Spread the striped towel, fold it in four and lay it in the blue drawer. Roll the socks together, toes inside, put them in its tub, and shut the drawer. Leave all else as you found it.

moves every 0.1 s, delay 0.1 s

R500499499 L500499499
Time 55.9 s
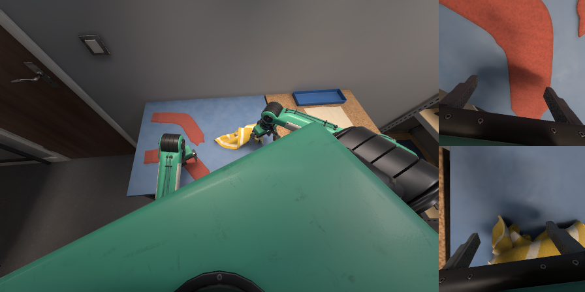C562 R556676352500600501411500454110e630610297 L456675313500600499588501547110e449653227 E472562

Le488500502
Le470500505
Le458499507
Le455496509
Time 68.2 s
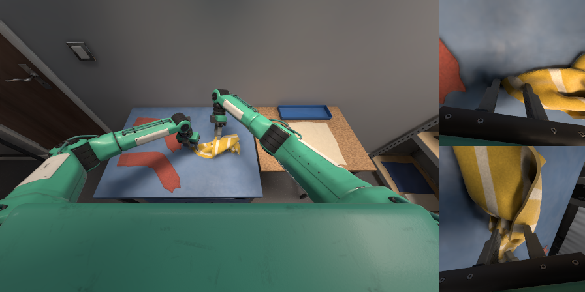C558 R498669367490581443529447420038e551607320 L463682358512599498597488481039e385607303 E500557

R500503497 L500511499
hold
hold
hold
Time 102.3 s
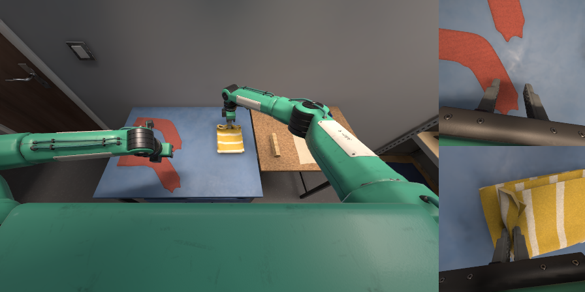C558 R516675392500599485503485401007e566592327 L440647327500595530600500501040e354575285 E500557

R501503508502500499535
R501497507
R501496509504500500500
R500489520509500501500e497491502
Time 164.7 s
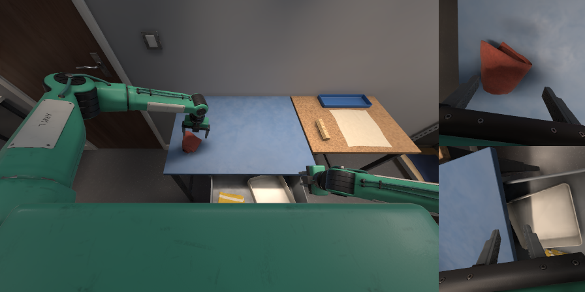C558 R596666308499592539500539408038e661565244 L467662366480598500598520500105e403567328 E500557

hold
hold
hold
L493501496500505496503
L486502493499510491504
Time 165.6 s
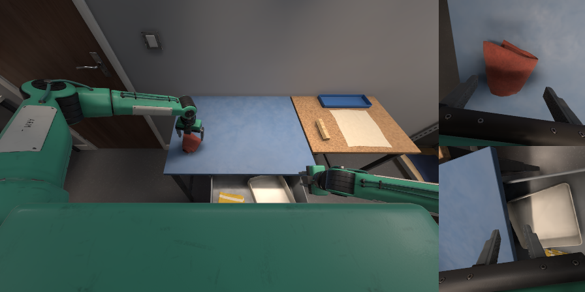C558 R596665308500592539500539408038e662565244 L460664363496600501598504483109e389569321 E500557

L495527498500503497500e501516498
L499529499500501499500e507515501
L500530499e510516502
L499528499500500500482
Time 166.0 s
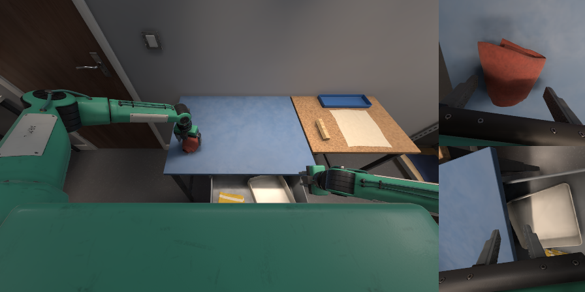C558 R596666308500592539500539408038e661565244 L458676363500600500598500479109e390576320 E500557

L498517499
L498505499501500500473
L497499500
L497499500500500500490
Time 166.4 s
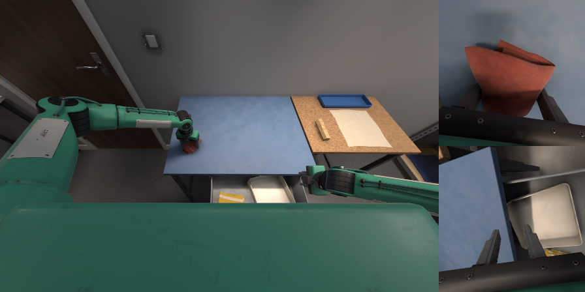C558 R596666308500592539500539408038e661565244 L458682363500600500598500479072e391579320 E500557

L498499499500500500490
L498499499500500500490
L497499500500500500490
L497499500500500499490
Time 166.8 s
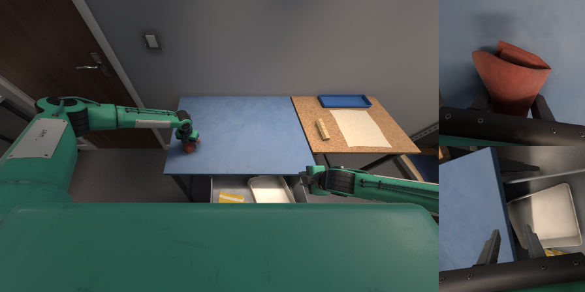C558 R596666308500592539500539408038e661565244 L457682363500600500598500479052e390579320 E500557

L497499500500500499490
L498499499500500500490
L498499499500500500490
L499500499500500500490
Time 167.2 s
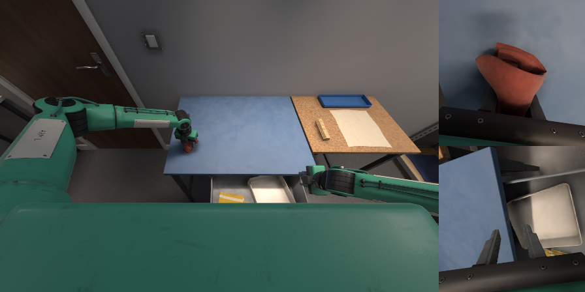C558 R596666308500592539500539408038e661565244 L456682363500600500598500479033e389579320 E500557

L499500499500500500490
L499500499500500500490
L499500499500500500490
hold
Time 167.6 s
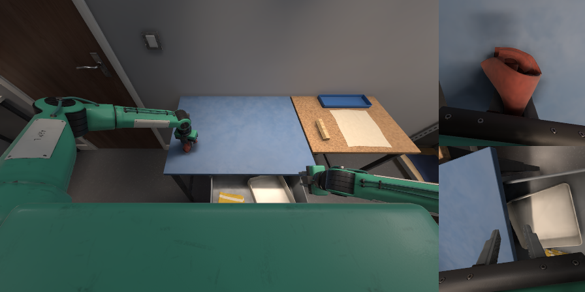C558 R596666308500592539500539408038e661565244 L456682363500600500598500479019e389579320 E500557

L500500499500500500491
hold
hold
hold
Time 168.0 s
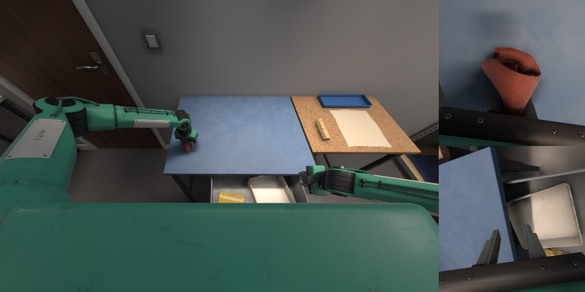C558 R596666308500592539500539408038e661565244 L456682363500600500598500479018e390579320 E500557

hold
L499500499500500500504
hold
R497503493501501500500 L503491496
R493511480504501500500 L512473488
R489516467506500500500 L521460481e500478505
R487517460508500500500 L528459477500499500500
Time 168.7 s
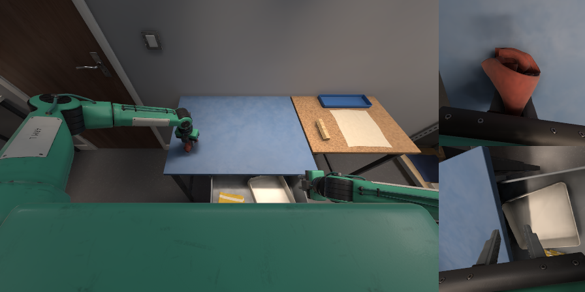C558 R594670300500590543500543410038e661567243 L461672359500600500598500479018e389573320 E500557

R485516458508500500500 L534468475500497500500
R483514455508500500500 L540480474500495500500
R482511454509500500500 L545489473500495500500
R483509455509500500500 L546496472499494500500e534505514
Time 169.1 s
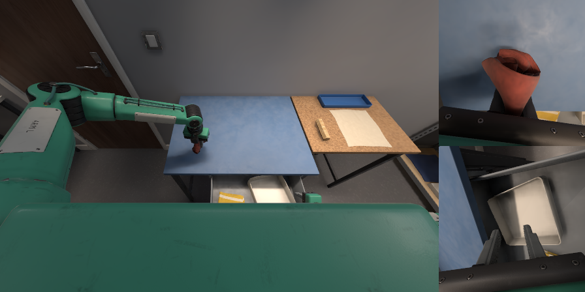C558 R587676282500584554500554416038e660575244 L478663348500600500599500485018e396571325 E500557

R483508455508500500500e492530505 L546498472500493500500e535506514
R483508455508500500500e490535505 L546499473500493499500e537508511
R481508456508500500500e488539502 L547500473500494499500e538511510
R481507457507500500500e485541498 L546501472500494498500e539512508
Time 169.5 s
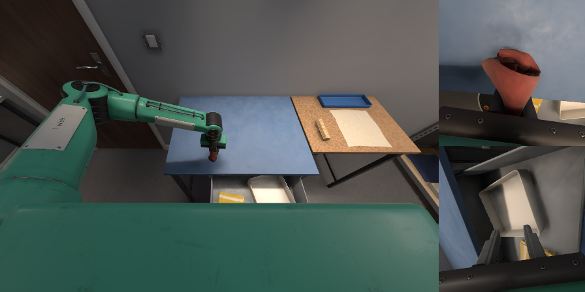C558 R580681263500577564500564423038e656590245 L498663337500600500600500495018e412574330 E500557

R480506460506500500500 L546502471501494497500
R478504465506500500500 L545503471502495496500
R477503468505501500500 L546504470502496496500
R475502472504501500500e482533482 L546505470502497495500e539515500
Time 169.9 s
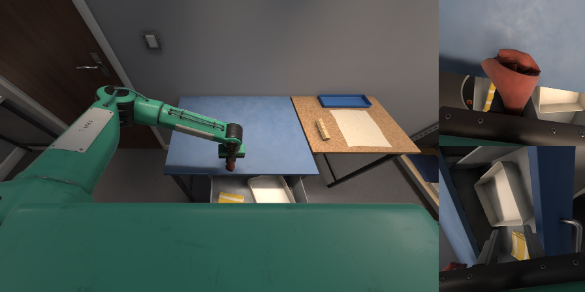C558 R571683248500571570500570429038e648607242 L518664325504600502600496502018e428580332 E500557

R475502474503500500500e482530480 L546506469502497494500e538515498
R475502474503500500500e482527477 L545506469503497493500e537516495
R474502474503500500500e481525474 L545506469503497493500e538518493
R475501474503500500500e480524474 L545506470503497493500e538518491
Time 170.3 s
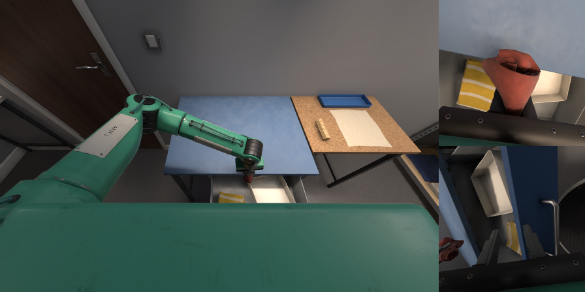C558 R560684237500568573499573432038e640619232 L538667312512599506599487506018e445587330 E500557

R475501474503500500500e481520472 L545506470503497493500e539518489
R475501474503500500500e480519471 L545506470503497494500e540518485
R479501479503500500500 L536504475502497495500e532514487
R489501489 L518502487
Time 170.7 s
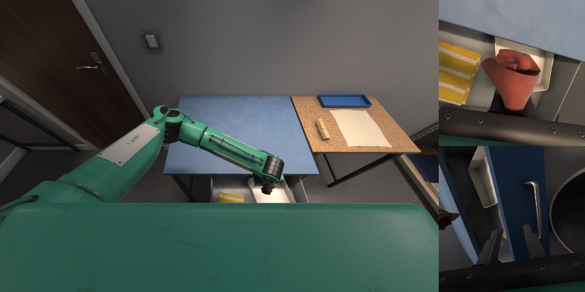C558 R551684228500565576499576435038e633625223 L555670302519598510598480509017e458592326 E500557

L504500497
L498499501500500499500
R499499500
L499499499
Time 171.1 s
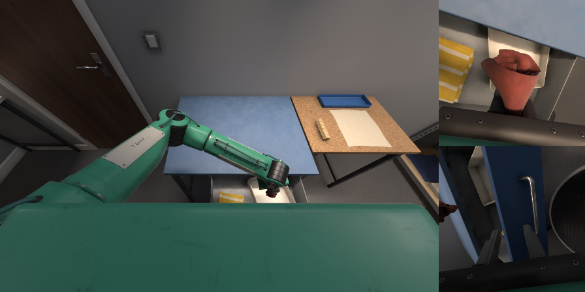C558 R550685226500564576499576436038e631628221 L558670300521597510597478510017e461594324 E500557

hold
hold
R499500499 L498499499
R498500499
hold
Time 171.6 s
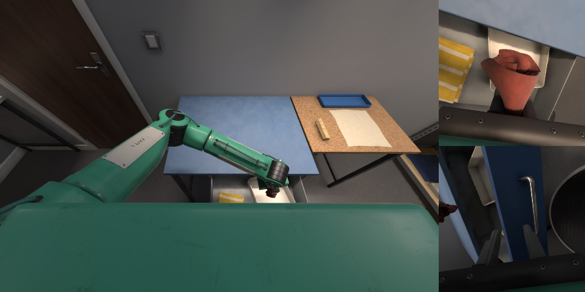C558 R550685226500564576499576436038e631628221 L557670300521597510597478510017e461594324 E500557

R499499499
hold
hold
B500492500
B500478500
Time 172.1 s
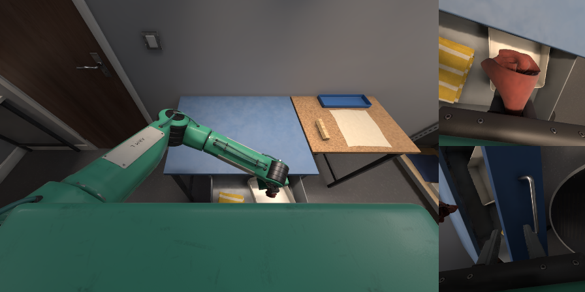C558 R550685226500565576500576435038e632628221 L558670300521597510597478510017e462594324 E500557

B500465500
B500462500
B500469500
B500484500
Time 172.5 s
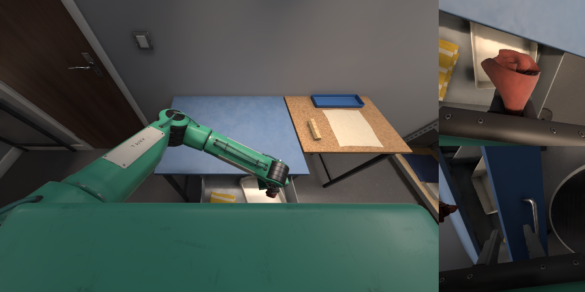C558 R549685226499565576499576435038e628628221 L556671300520597510597479510017e459594324 E500557

hold
hold
hold
hold
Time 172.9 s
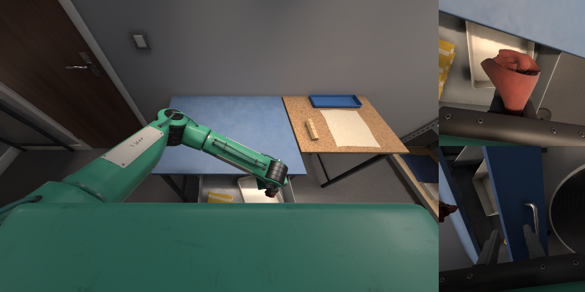C558 R550684226500565576500576435038e632628221 L558670300521597510597478510017e462594324 E500557

hold
hold
hold
hold
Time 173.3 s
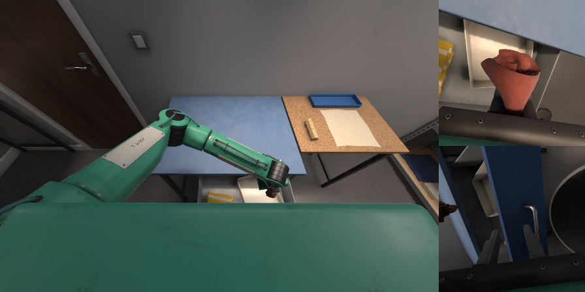C558 R549685226500564576499576436038e630628221 L557670300521597510597478510017e461594324 E500557

hold
hold
R495508498 L500520499
R490516498 L499541500
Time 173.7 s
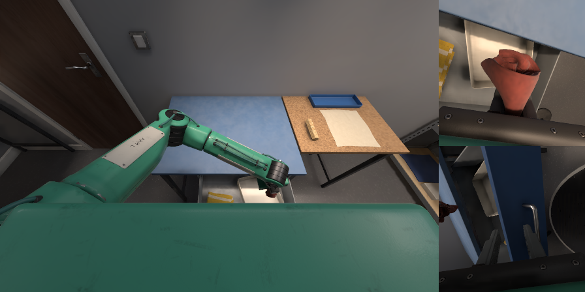C558 R549686226500565576499576435038e630629221 L557673300520597510597479510017e461596324 E500557

R488519498 L499551499e503526486
R488518498 L499550500e505524486
R488519497 L500550500e505525484
R488519497 L500549499e501533478
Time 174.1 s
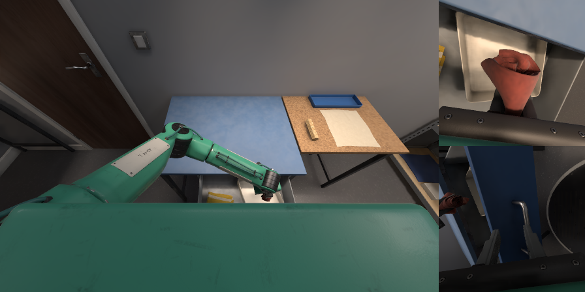C558 R544694225500564577499577436038e624633220 L557696300520597510597479510017e463607317 E500557

R489516497 L500546499e499536475
R491514498 L499544499e501531477
R494509499 L499538500e504522481
R497504499 L500530500e502519481
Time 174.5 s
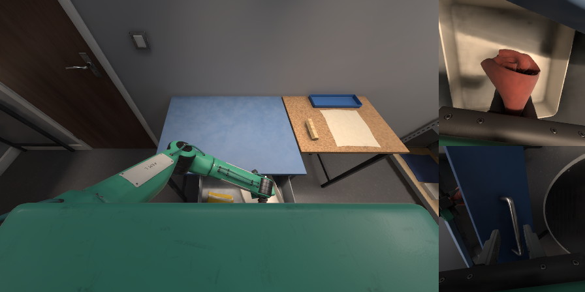C558 R541700225500564577499577436038e620637219 L557715300520597510597479509017e464620308 E500557

L500526500e500521480
R499500499 L499523499500500499517
L499513499
L499502500501499500527
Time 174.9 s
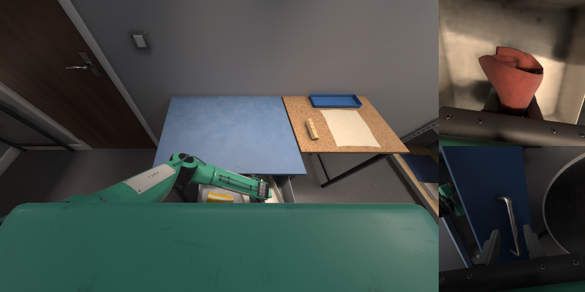C558 R541701225500565576499576435038e620637219 L557724300521597510597479509035e465626302 E500557

L499497500
L499497499500500500522
L499497500
L500497500
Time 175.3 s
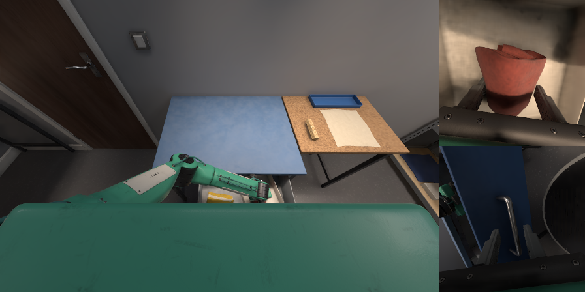C558 R541701225500565576499576435038e620637219 L557724300520597510597479510077e465626302 E500557

hold
hold
L499499499
hold
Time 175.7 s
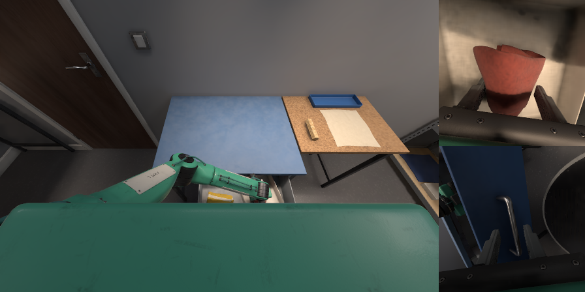C558 R541701225500565576499576435038e620637219 L557723300520597510597479510077e465626302 E500557

hold
hold
L495478499
L492457499e483484522
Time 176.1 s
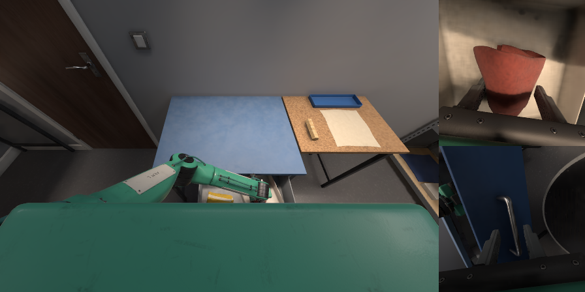C558 R541701225500565576499576435038e619637219 L557720300520597510597479510077e463625303 E500557

L489448500e481478526
L488449499e483478524
L486449499499502502500e483477522
L482451499498503503500e483476521
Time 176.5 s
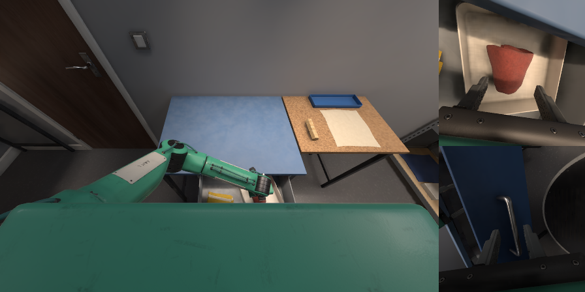C558 R541701225500565576499576435038e620637219 L552699300520597510597479509077e455616314 E500557

L477452499497504504500e482474521
L474454499496505505500e481474520
L472454500496506505500e480472519
L470455500497507504500e478471518
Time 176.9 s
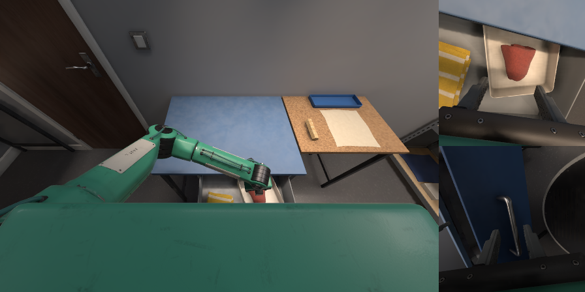C558 R541701225500565576499576435038e620637219 L543681300515599505599484504077e449608320 E500557

L467460501498511502500
L464465503499515501500
L464473504501516499500
L465479505502517497500
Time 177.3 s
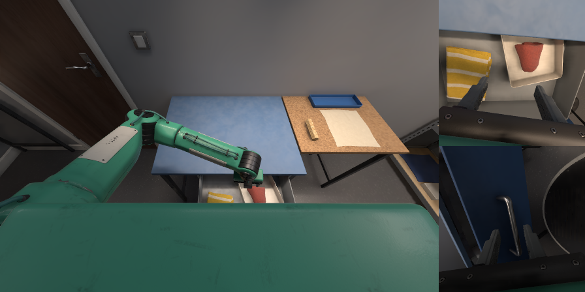C558 R541701225500565576499576435038e620637219 L528664302514599501598486484077e433594328 E500557

L466482505502518497500e461477505
L467483505502518497500e462476503
L468485505502517496500e461479499
L470486504502515496500e462480497
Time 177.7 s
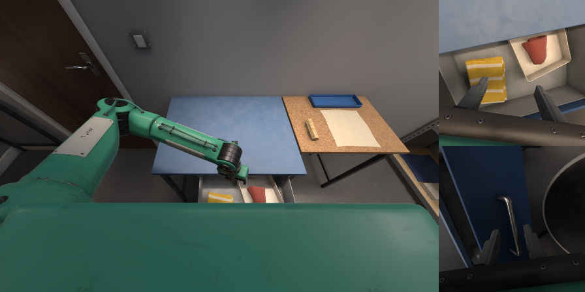C558 R541701225500565576499576435038e620637219 L516658304519598500591482462077e420586329 E500557

L480490502501510498500
hold
hold
hold
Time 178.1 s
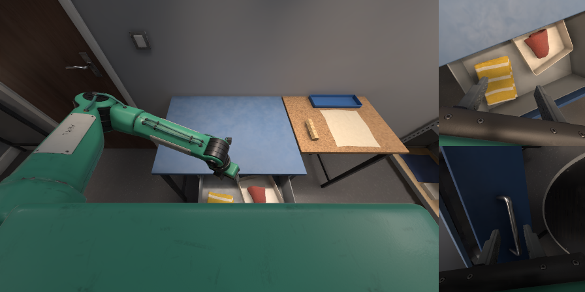C558 R541701225500565576499576435038e620637219 L509655305522598499585480451077e410581328 E500557

hold
hold
R499510511
R499521523500500499497
